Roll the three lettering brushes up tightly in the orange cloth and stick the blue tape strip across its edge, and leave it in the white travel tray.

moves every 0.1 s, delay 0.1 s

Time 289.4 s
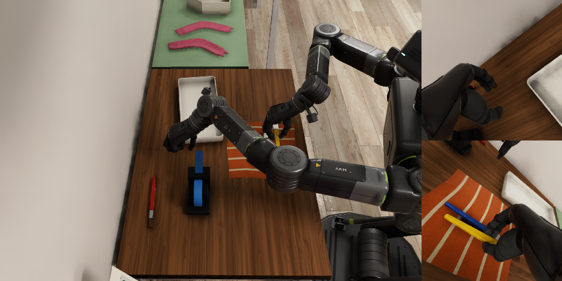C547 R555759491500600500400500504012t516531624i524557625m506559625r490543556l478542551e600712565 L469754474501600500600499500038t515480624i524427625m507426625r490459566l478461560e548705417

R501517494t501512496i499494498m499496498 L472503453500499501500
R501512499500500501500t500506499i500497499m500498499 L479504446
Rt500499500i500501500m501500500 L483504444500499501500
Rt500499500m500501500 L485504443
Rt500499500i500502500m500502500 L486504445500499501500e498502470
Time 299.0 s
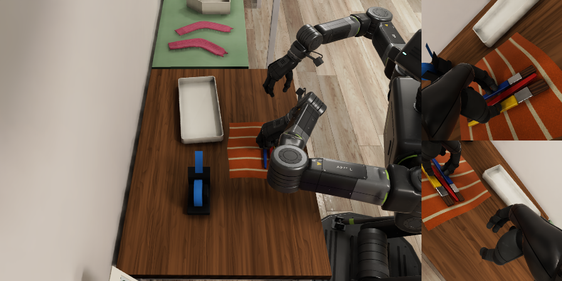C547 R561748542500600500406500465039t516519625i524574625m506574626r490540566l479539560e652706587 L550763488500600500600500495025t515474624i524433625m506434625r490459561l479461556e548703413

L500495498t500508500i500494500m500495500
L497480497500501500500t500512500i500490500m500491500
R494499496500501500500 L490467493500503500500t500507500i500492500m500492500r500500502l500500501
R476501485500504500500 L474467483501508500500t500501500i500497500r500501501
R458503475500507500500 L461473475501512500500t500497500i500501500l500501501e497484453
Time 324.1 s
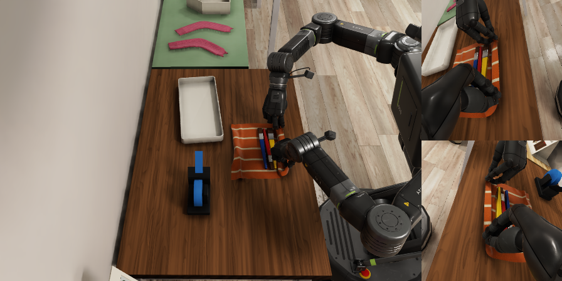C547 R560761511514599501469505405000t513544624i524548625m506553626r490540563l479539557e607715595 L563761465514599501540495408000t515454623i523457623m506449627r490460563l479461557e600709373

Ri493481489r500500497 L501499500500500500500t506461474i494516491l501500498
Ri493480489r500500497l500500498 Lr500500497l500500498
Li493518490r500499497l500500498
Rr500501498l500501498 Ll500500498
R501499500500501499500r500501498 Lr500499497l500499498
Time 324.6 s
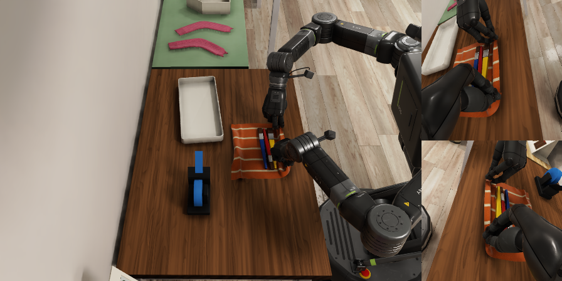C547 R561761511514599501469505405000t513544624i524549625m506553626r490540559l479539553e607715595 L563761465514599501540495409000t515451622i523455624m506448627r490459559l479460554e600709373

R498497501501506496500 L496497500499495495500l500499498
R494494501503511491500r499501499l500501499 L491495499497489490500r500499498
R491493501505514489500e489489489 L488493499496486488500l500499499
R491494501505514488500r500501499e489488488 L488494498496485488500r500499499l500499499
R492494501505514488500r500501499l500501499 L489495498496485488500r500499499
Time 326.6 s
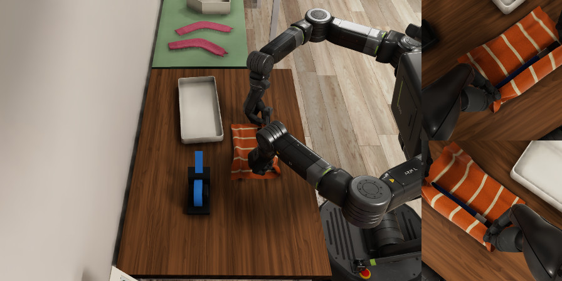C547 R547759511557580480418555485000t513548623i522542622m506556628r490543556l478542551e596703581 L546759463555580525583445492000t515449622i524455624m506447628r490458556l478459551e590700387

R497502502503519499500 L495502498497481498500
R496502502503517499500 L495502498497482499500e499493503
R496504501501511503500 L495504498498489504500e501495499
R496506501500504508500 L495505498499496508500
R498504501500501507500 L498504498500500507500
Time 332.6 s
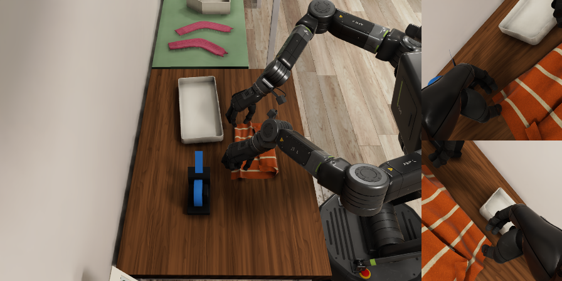C547 R524758511496600500404496472027t515525625i524568626m506568626r490540566l479539560e597694580 L521758461501600500598499480028t515475625i524432626m506432625r490460566l479461559e588694391

hold
hold
R501499500 L501498500
Rt500503500i500497500m500497500 L500499500t500498500i500502500m500502500
R496503501t501506499i499496499m500497499r500500499l500500499 L497503500t501494499m500501500
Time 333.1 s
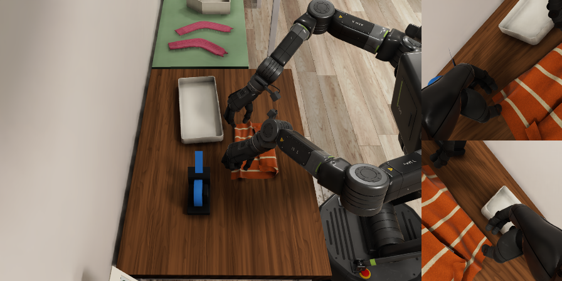C547 R524758511500600500404500471026t515526625i524567626m506568626r490540566l479539560e596694579 L521758461500600500598499480027t515474625i524432626m506432625r490460566l479461559e588694391

R492508502t500503500i500498500r501500500 L494507502500500501500t500498500
R491511502m500499500r501500500 L493510502m500501500
R493511502r500500501 L495510501
R497512501l500500501 L498511500t500501500
R501512500t500503500i500496500m500498500r499500500 L501511500t500498500i500503500m500502500
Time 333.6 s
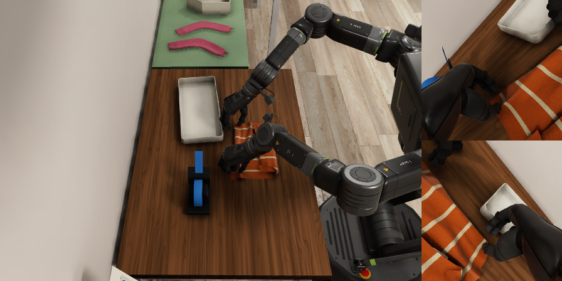C547 R520764512500600500404500471021t515529625i524565626m506565626r490540566l478539559e595698577 L518764461500600500598500480023t515472625i524434626m506434625r490460566l479461559e587698393

R502507501t500506500i500493500m500494500 L502507500t500495500i500506500m500504500
R503502501 L503502500m500504500
R503502501t500506500i500493500m500495500 L503501500t500495500i500506500m500505500
R502502501t500506500i500493500m500494500 L503501499t500494500i500506500m500505500
R503501501t500506500i500493500m500494500 Li500506500m500505500
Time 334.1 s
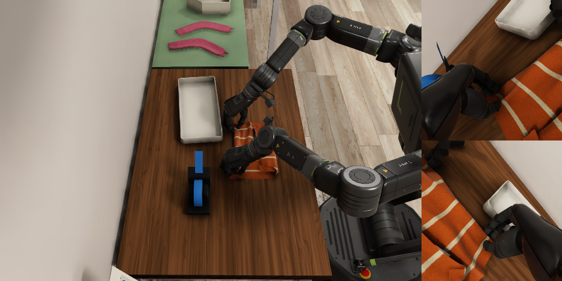C547 R521765512500600500404500471007t515535625i524556626m506558626r490540566l478539560e595699578 L519765461500600500598500480011t514467625i524442626m506440625r490460566l479461559e587699393

Rt500506500i499492499m500494500 L502501499t501494500i500506500m500505500
R503502501t500507499i499493498m500494499 L503501499t500493499i500507499m500505500
Rt500508499m500494499 L503501499t500493499i500507499m500505500
Rt501507499m500494499 Lt500493500i500506499m500505500
Rt501508497i499496499m499496498 Lt500494500m500505500
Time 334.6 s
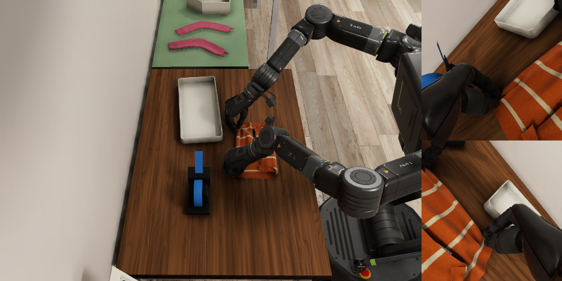C547 R521765512499600500404499471000t514540626i524550626m507552626r490540566l478539560e595699578 L520765461500600500598500480000t515461625i525450626m506448625r490460566l479461559e587699392

R502502501t503526488i496487495m498488493r500500497l501500498 Lt500493499m500505500
R502501501t506541476i493480490m497480487 L502501499500500501500m500501499
R505495502500499505500t507546471i491477488m498477485l501500497e504495506 L509495500499501505500t502481492i497509496m499508495r500500499l500500499
R509488502500498511500i491479489r500500497l501500497 L517488500499502510500t504465482i494516492m498516490r500500497l500500498
R513481501500498514500i492478488m498479486 L522482501499502514500t507456472i491522488m498521486l501500497e509492485
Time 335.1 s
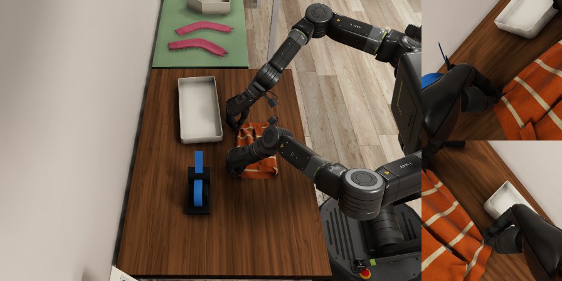C547 R522764513492600500405493470000t516542625i525549625m506550625r490540563l479539557e597697581 L522763461492600499597507479000t515454624i525453625m506451625r490460565l479461558e589698389

R513480500500498514500t506545472r500500497l500500498 L522481501499502514500i491520489r500500497e509494485
R509487500500498509500i491478488m498479486r500500497l500500498 L514487501500502509500t507461474i492521488m498519487r500500497l501499497e505498492
Rl500500498 Lr500500497
Rr500501497l500501498 Lr500500497l500500498
Rl500501498 Lt500505501i500496501m501499501r500499498l500499498
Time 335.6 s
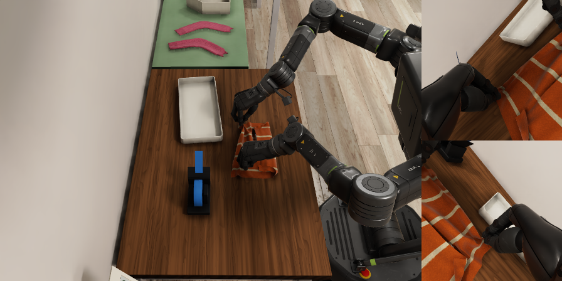C547 R525758513479598499408480468000t516543625i525549625m506550625r490540559l478540554e600697586 L527758462479598499595520477000t515451623i524454624m506451624r490460560l479460554e592696385

Rr500501498l500501498 Lt500504501i500497501r500499501l500500501
Ri491478488r500501498 Lt502490495i498504498m500505497r499499500l500499501
Rl500501499 Lt502483492i497508496m499509495r499499497l500499498
Rr500501499l500501499 Lt502486493i498507497m498507496r500499497l500499498
Rr500502499 Lt502490495i499505498m498505498l500499498
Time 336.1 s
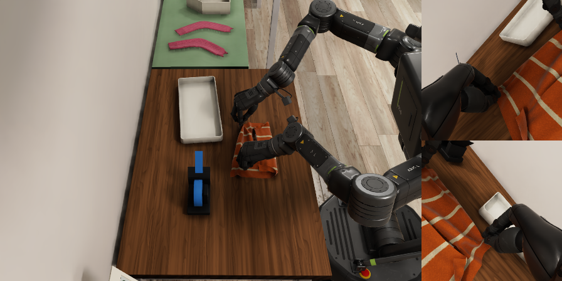C547 R525758513479598499407480468000t516543625i525549625m506550625r490541556l478542551e600697586 L528758462479598499595520477000t515452622i524451625m505450625r490459558l478459553e592696385

Lt501497498i500502500m499502500r500499497l500499498
Lt500502500i500499501m501499501
Ri491477488 Lt500502500r499499499l500500499
Lt500502500r500500502l501501502
Lt500500499r500501504l501502503
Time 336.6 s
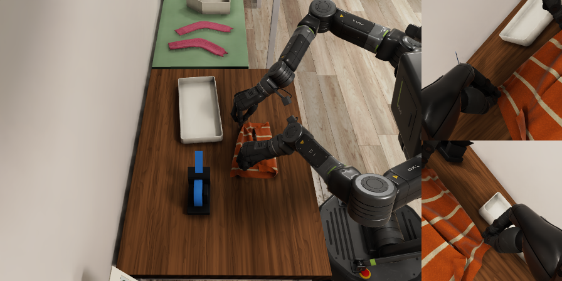C547 R525758513479598499407480468000t516542625i525549625m506550625r490543556l478542551e600697586 L528758462479598499595520477000t515455622i525450626m505450625r490458556l478458551e592696385

Ll501501503
Lr500500502
Lr500500501l500500501
Li501499500r500500501
Lm499499500
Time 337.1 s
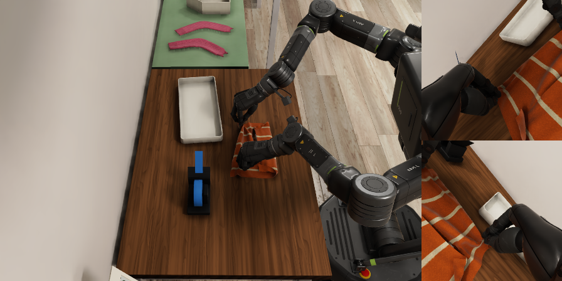C547 R525758513479598499408480468000t516542625i525549625m506550625r490543556l478542551e600697586 L528758462479598499595520477000t515455622i525451625m505450625r490459560l478460554e592696385

Lt500500499
hold
Li501497501
Lt500499500
hold
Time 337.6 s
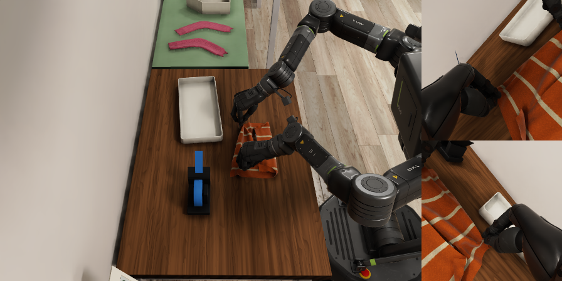C547 R525758513479598499408480468000t516542625i525549625m506550625r490543556l478542551e600697586 L528758462479598499595520477000t514456621i525451625m504449625r490459560l478460554e592696385

hold
hold
Lm501500500
hold
hold
Li500499500m500501500
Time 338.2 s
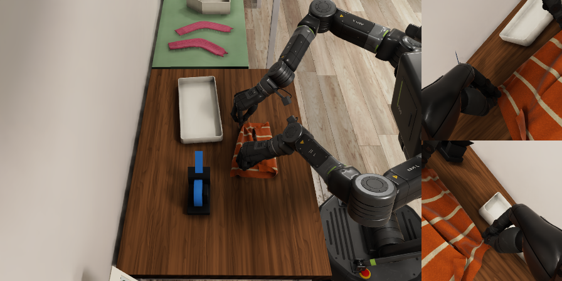C547 R525758513479598499408480468000t516542625i525549625m506550625r490543556l478542551e600697586 L528758462479598499595520477000t514455622i525450626m505449625r490459560l478460554e592696385

hold
hold
hold
L497500501500497497500t500499500i501497501
L493501502501494494500t500506501i502492502m500495501r500500502l500500502
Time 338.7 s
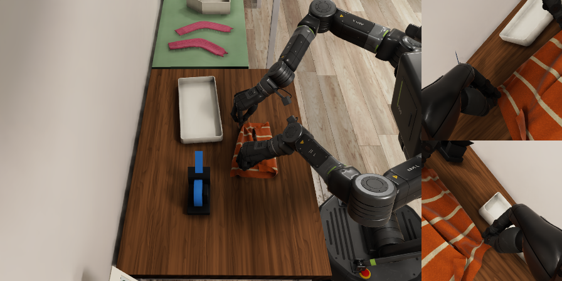C547 R525758512479598499408480468000t516542625i525549625m506550625r490543556l478542551e600697586 L527759462481598499596518478000t514456622i525452625m504449626r490459560l478460554e591696386

L491501503501493493500t500514501i502485502m499487501
L492502503501493493500t500519501i502484502m500483501l500500503
L492502503501493494500t500514501i501486501m501488500r500500502
L492502502501493493500i499492499
L492502502501493493500t500501500i498497498m501499499r500500502l500500501
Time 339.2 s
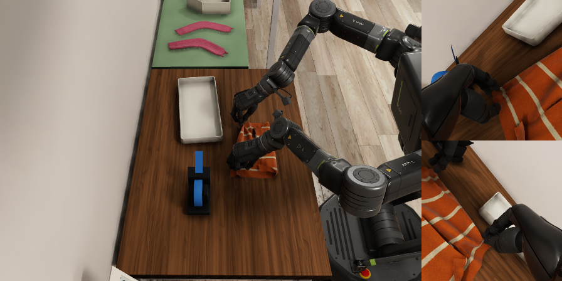C547 R525758513479598499408480468000t516542625i525549625m506550625r490543556l478542551e600697586 L523760463494600499599506491026t514474623i526433627m505433626r490459563l478460558e587696393

L493503502501493494500t501500500r500500502
L496506501501496496500t501499500i499500499
L498508500r500501501l501501501
L500510500t500499501m501501500r500501501
L501510500t500500501i499503500m501503500l501501501e498503504
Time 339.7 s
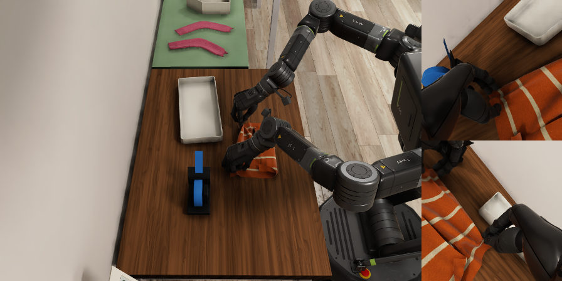C547 R525758513479598499408480468000t516542625i525549625m506550625r490543556l478542551e600697586 L520764464501600500600499497025t515473624i524433625m506433626r490459565l479460559e586698396

L502506500t500497501i499505500m501505500
L503502499t500496500i499505500m500505500
R501499500 L503502499t500495500i500505500m500505500
L503502499t500495500i500505500m500505500
L504502499t500496500i500505500m500505500
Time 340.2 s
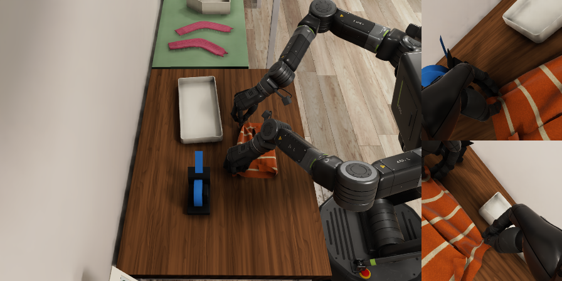C547 R525758513479598499408480468000t516542625i525549625m506550625r490543556l478542551e600697586 L521765464500600500600500497014t515469624i524440625m506440625r490460566l479461559e586698396

L504502499t500495500i500505500m500505500
L504502499t500495500i500505500m500505500
L504502499t500495500i500505500m500505500
Lt500495500i500505500m500505500
Lt500494500i500506500m500505500
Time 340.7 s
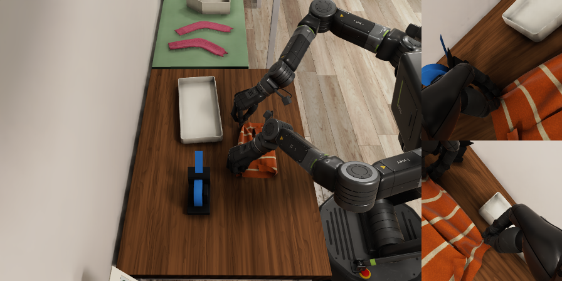C547 R525758513479598499408480468000t516542625i525549625m506550625r490543556l478542551e600697586 L522765464500600500600500497001t515463625i524447626m506448626r490460566l479461559e586698396

Lt500494500i500506499m500505500
L502502499499500501500t500493500
L507496498499503506500t501488496i498506498m499506497
L513490497498507511500t503470486i495513494m498514491r500500498l500500498
L515484496498509514500t506456474i492521489m497523485r500500497
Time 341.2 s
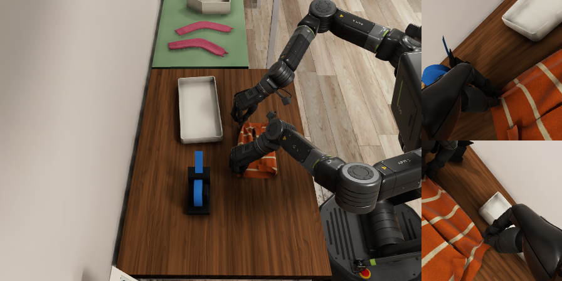C547 R525759513479598499407480468000t516542625i525549625m506550625r490543556l478542551e600697586 L524764463492600499599508493000t515461626i523451625m506450626r490460566l479461559e587697392

L515482496499509513500t507452470i492524487m497524484l501500497
L510488498499506508500r500500497
Lt506453471i492523487r500500497l501499497
hold
Lr500500497l500500498
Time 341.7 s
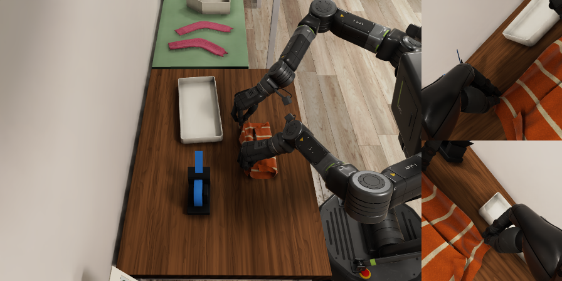C547 R525758513479598499407480468000t516542625i525549625m506550625r490543556l478542551e600697586 L527759462479598498597520484000t517458625i525450626m506454624r490460561l479460555e590696387

L501499499i490524487l500500498
Lr500499497l500500498
R502498500500500501500 L502498499500500501500l500499498
R510495501499500507500 L510496500499502507500
R521492502499500515500 L521492500498503514500r499499498l500499499e505503491
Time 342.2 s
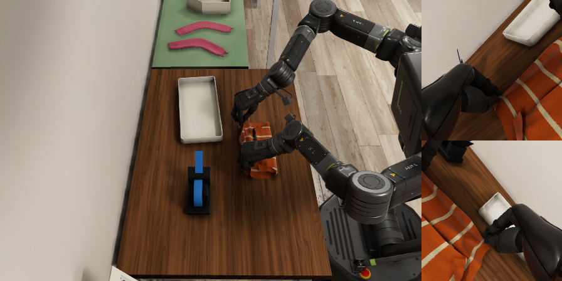C547 R526758513476597499408477468000t516542625i525549625m506550625r490543556l478542551e601698587 L528758462476597498596524483000t517458625i526450626m506455624r491459558l479459552e591696386

R527490502499501519500 L527491501498504518500l500499499e505505491
R527490502499501520500 L528492501498504520500r499499499e504509492
R527495501499500518500 L528496501498503519500r500498499e501513496
R528500501499500517500 L528500501499502517500e499516499
R529505502499500515500 L529505501499501516500e497520503
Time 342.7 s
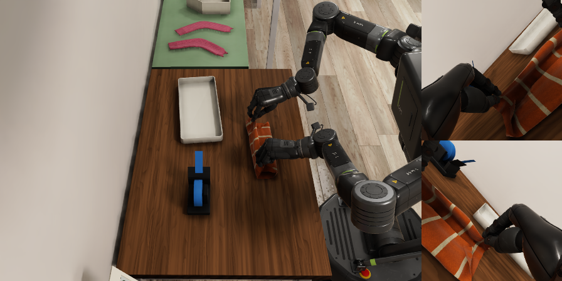C547 R540754513445583497421447469000t516542625i525549625m506550625r490543556l478542551e609708596 L542755463445584498581553476000t518458625i526449626m506455624r490457556l478458551e592701383

R530508502500500514500 L530508501499500515500e495523508
R529511501500500512500 L528511501499500513500e494523511
R526512501500500510500 L524513501500500509500e495522511
R519511501500500507500 L518513501500500505500e496517509
R513509500 L514513501
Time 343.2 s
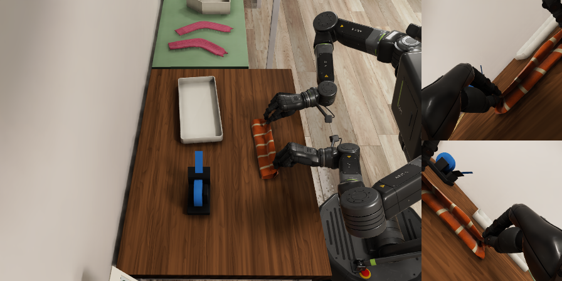C547 R552759514429571497433432470000t516542625i525549625m506549625r490543556l478542551e613719599 L554760463430571497569568476000t518458625i526449626m506455624r490457556l478458551e590712387

R510509500 L508508500
R509509500 L504503500
R506506501
hold
hold
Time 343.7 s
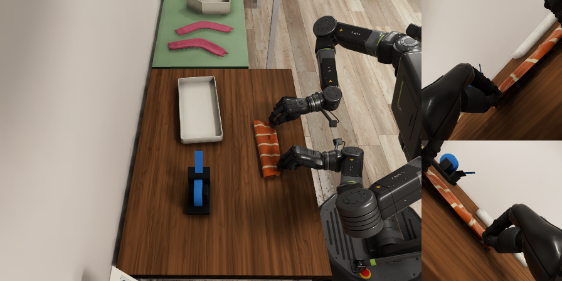C547 R556762514429570497434431470000t516542625i525549625m506549625r490543556l478542551e614722599 L556763463430571497569568476000t518457625i526449626m506456624r490457556l478458551e590714388

hold
hold
hold
hold
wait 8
R501500500500500492500 L501500499500500493500
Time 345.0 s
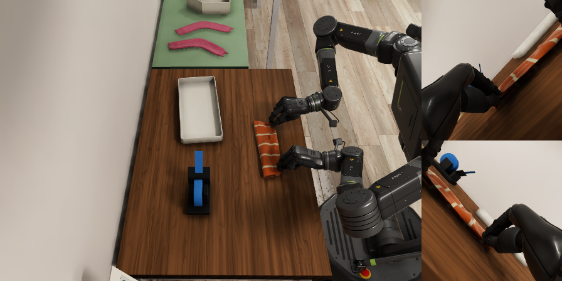C547 R556763514429570497434432470000t516542625i525549625m506549625r490543556l478542551e614722599 L556763463430571497569568476000t518457625i526449626m506456624r490457556l478458551e590714388

R501501499501500485500 L501502499500499486500
R501501499501500483500e495479500 L501501499501499483500e504486492
R501502499501499483500i491478488 L502502499501500483500t504457472m498517487
R503500500501499485500t504534482i494485493m499487491r500499502l500499501 L503500500501501486500t502468482i493517492m499510492r500501502l500501501
R504498500501499488500t501510494i498500498m500501497r500498507l501499503 L504499500500501489500t499491495i498500499m500494499r500501503l500501503
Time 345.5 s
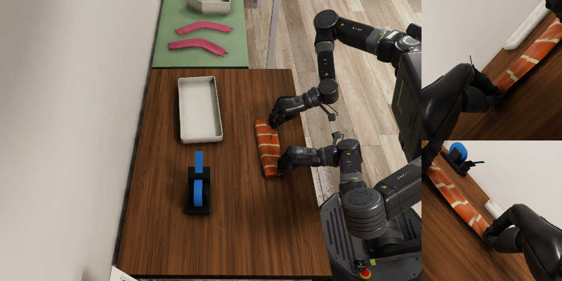C547 R557765514450586497418452468000t516542625i525549625m506549625r490543556l478542551e612714599 L557764463450586498584549477000t518457624i526449626m506456624r490457556l478458551e592709384

R504497500501499490500t499492499i499509499m501511500r500498506l501497506 L505497500500502490500t498509499i499489500m501484501r500502508l501502507
R504497500501498491500t499488500i500514501m501512501r500499508l501498507 L505497500500502490500t497513500i498488499m501483502r500501505
R504497500501498491500t499486501i499512500m501512502 L504497500500501491500t496516501i498491498m501483503e502488496
R505497500501499490500t500492501i499507500m500505501r500499503 L505497500500501490500t498509501i499496499m500493501r500500502l500500502e502487497
R507499501502499486500t500498500i499500499m500501500r500500501l500500501 L509498500500502487500t499503501i499500500m500499500l500500502e504489496
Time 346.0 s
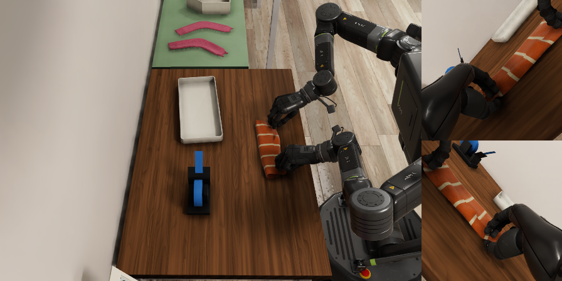C547 R559764514467594498412468465016t515532624i524563626m507563625r490541565l479539559e612707600 L560764463466594499591532474017t515468624i524437625m506437625r490459563l479461558e593703381

R510499501502499483500i500498500m500498500l500500501 L513499499500501483500t500500501i500502501m500502500r500500502e504488495
R512499501501499481500 L515499499501501481500t500498500r500500502e505487495
R511498501501499482500t500501500 L514498500501501482500
R507489501500499487500 L510490500501501487500r500501501
R502483500500499493500t500497500i500504500m500504500 L503483499500500493500t500503500i500497500m500497500
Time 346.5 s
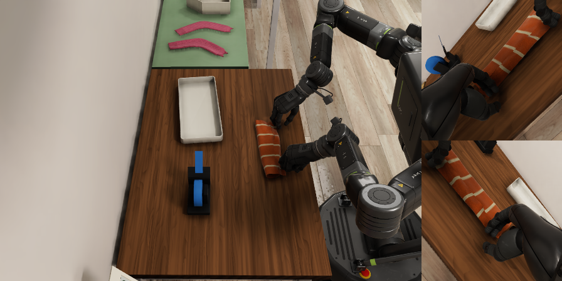C547 R565764515496600500407497463015t515531624i524562625m507562625r490540566l479539560e612699599 L567764463496600500596504472016t515469624i524438626m506438625r490459566l479461560e596697379

R494484500500500497500t500493500i500508500m500508500 L494484498t500508500i500492500m500493500
R486489500t500493500e496490495 L486489498m500493500
R481493501500501500500 L482493497
R480495501 L480495497500499500500
R480495500 L480495498e499496503
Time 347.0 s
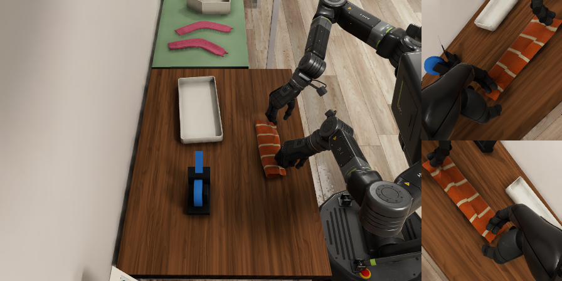C547 R559758515501600500407501464030t515525624i524569625m507570625r490540566l479539560e610695597 L562758462500600500596500473031t515476624i524430626m506431625r490460566l479461560e596695378

R482496500500501500500 L482496498e499496503
R489497501 L489496498
L496499499
R500499500
hold
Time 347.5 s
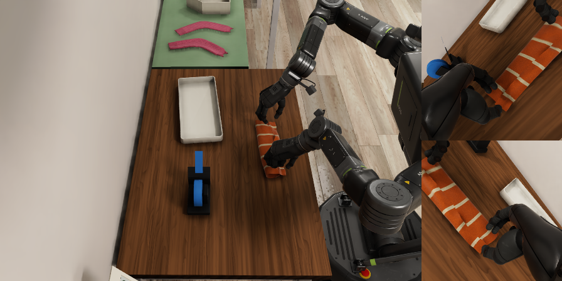C547 R553757515501600500407501464030t515524624i524570625m507570625r490540566l479539560e608694595 L555757462500600500596500473031t514476624i524430626m506430625r490460566l479461560e596693379

R501499500500501500500t500497500i500503500m500503500 L501499500501499499500t501503500i500497500m500497500
R501498501498505494500t500493500i500507500m500507500 L501498499503495494500t500507500i500493500m500493500
R501497501496509488500 L501498499505491488500
R501497501496510485500 L500497499506489486500
R501497501496510485500 L500497500506489485500
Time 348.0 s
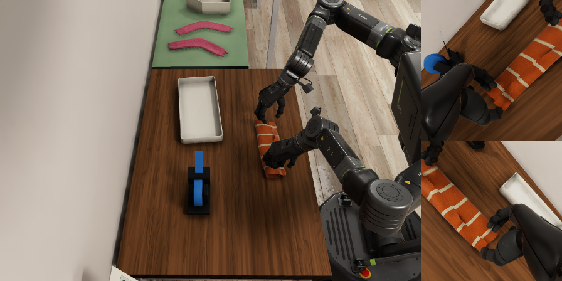C547 R553756515512599496404510473042t514518624i524576625m507576625r490540566l479539560e607694594 L555756462511599505598490482043t515482624i524424626m506424625r490460566l479461560e596694379

R501497501495511485500 L501497499506490485500
R501498502495512485500 L501498499506490485500
R502499502496511485500 L501499499506489485500
R502499502496510485500e495500494 L501499499506489486500
R501500501496509487500 L501500499505491488500
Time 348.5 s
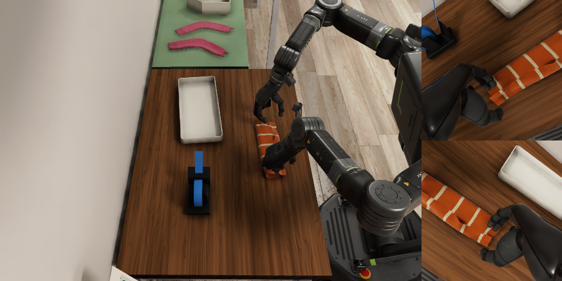C547 R554756516537591483407536490044t514518624i524577625m507577625r490540566l479539560e605694591 L556756462535591521593464498045t514483624i524423626m506423625r490460566l479461560e596696379

R502502501497507490500 L501502499504493490500
R503508501 L502507500502496494500
R503511501 L503510500
R504509501500500500500 L505509500
R507505500 L507506500e501498499
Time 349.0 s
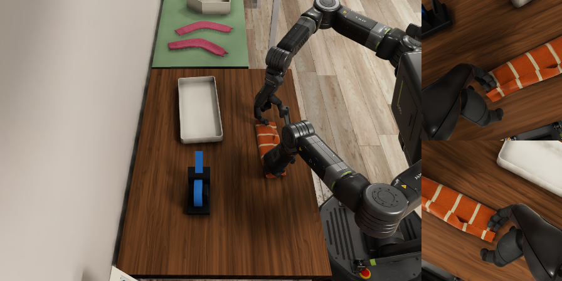C547 R555759516546586476412547496044t514518624i524577625m507577625r490540566l479539560e604697591 L557759462544585529588453504045t514483624i524423626m506423625r490460566l479461560e595698379

R509503500 L510503500e501499499
R511501501 L512501501i500499500e502499497
R511500501 L512502501
R511500500 L511500501
R511500500 L512500500
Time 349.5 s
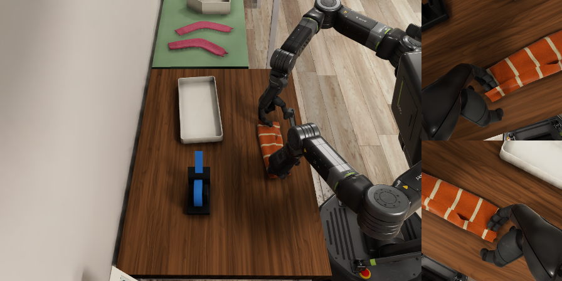C547 R560761516546586476411546496044t514518624i524576625m507577625r490540566l479539560e606697593 L562761462544585529588453504045t514483624i524423626m506423625r490460566l479461560e596698377

R511499501 L512499500
R512499501 L512499501
R511500500i500501500 L511499501
R511500500 L512499500
R510499500 L511499500
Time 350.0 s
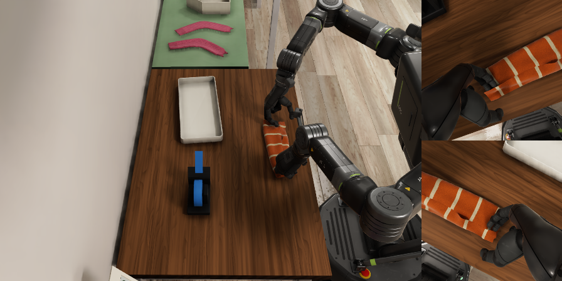C547 R565761516546586476411546496044t514517624i524576625m507577625r490540566l479539560e609697596 L568761463544585528588453504045t514483624i524423626m506423625r490460566l479461560e598698376

R507499500 L507500501
hold
L501499500
hold
R501499500
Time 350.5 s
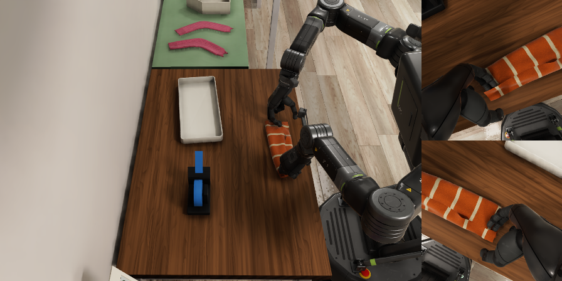C547 R567761517546586476412546496044t514517624i524577625m507577625r490540566l479539560e609697596 L570761463544585529588453504045t514483624i524423626m506423625r490460566l479461560e598698375

R500498501503499497500e495494494 L500498499498502497500
R498496502506497494500 L499496498495504493500
R497495502507496492500 L497495497494504492500
R498496502506496492500 L497496497494504493500
R499497502505497494500 L499497498495503494500
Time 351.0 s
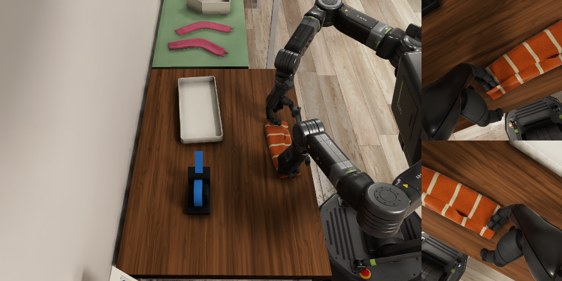C547 R567760518556582486417556496044t514517624i524577625m507577625r490540566l479539560e605694591 L569759461554582519583444504045t514483624i524423626m506423625r490460566l479461560e595696380

R500498502504498496500 L501498499496503495500
R502500501 L502500499
R503501500 L503501500
R505501500 L505501500
R507500501 L507500500
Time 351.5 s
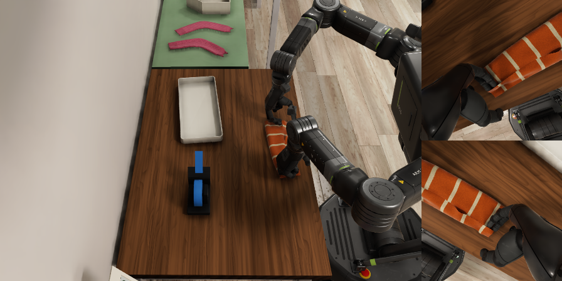C547 R567760518559580490419559497044t515517624i524577625m507577625r490540566l479539560e603694589 L570760461558580515581441503045t514483624i524423626m506423625r490460566l479461560e594696382

R508499501 L508499500
R508498500 L508498500
R508497500 L508497500
R508497500 L508497500
R508497500 L508497501
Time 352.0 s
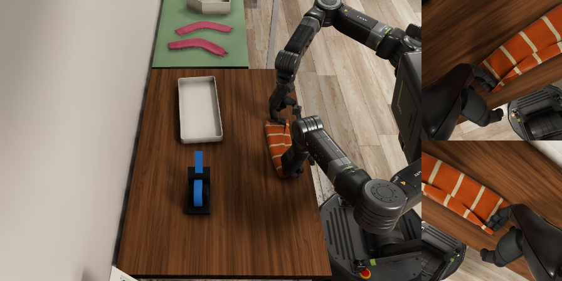C547 R571759519559580490419559497044t514517624i524577625m507577625r490540566l479539560e605694591 L574759461558580515581441504045t514483624i524423626m506423625r490460566l479461560e595696380

R508498500 L508497501
L505498500
hold
hold
R501499500
hold
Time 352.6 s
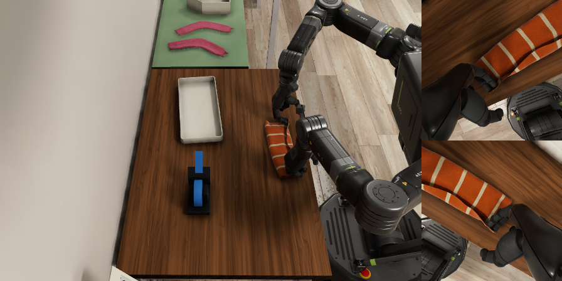C547 R573759519559580490419559497044t514517624i524577625m507577625r490540566l479539560e606694592 L576759461558580515581441503045t514483624i524423626m506423625r490460566l479461560e595696380

hold
R503500498497494501500 L503501503503505501500e501500498
R505501496493489501500 L505502505507510502500
R506502495491487501500 L505503506509512502500
R505502494491487501500 L504503506509512502500
